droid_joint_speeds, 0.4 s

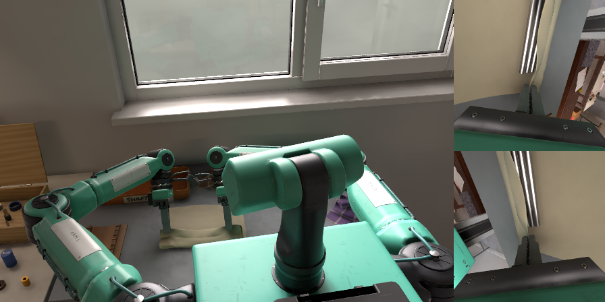R joints 87 6 -93 71 121 -101 -19, 525 54 35, -59 0 -81, 80 -8 -59, 2. L joints 90 39 -97 85 116 -108 -47, 547 241 35, -58 0 -81, -81 9 58, 2. Torso joints 476. Base. Camera -327 146 829, 85 -10 -52, -14 -99 -4

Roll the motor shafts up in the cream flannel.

[-0.02, -0.02, -0.01, -0.05, -0.02, -0.01, -0.04, 0.96, 0.04, -0.03, -0.10, -0.06, 0.04, 0.04, -0.06, 0.95, 0.006, 0.000, 0.000, 0.000]
